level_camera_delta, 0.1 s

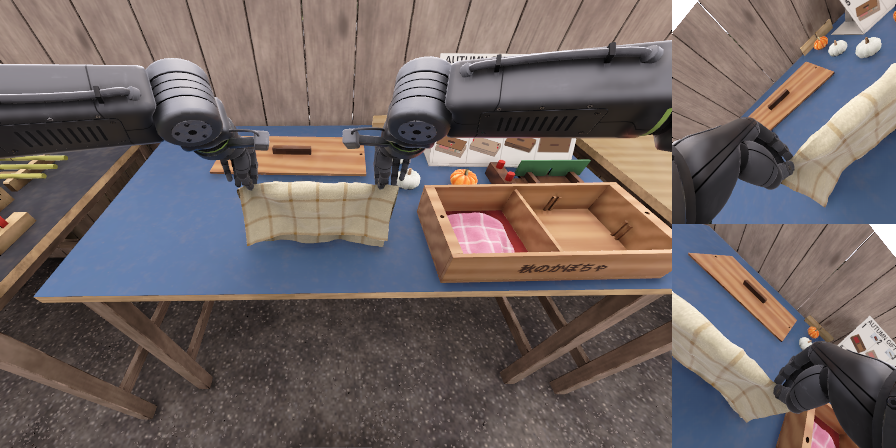R 83 308 398, 0 100 -5, 1 5 100, 0, tips 14 38 102, 18 50 105, 4 50 104, -11 45 102, -24 47 92. L -156 309 397, 0 100 -5, -1 -5 -100, 0, tips 14 -38 102, 17 -49 105, 3 -48 103, -10 -45 102, -24 -47 92. Base. Head 0 46. Camera 482, 0 72 69, 100 0 0

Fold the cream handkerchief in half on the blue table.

R499500498500500500501t501509496i500491497m500498499r500501500l500500500 L500499499500500500500t501491496i500509497m500500500r500500500l500500500 B500500500
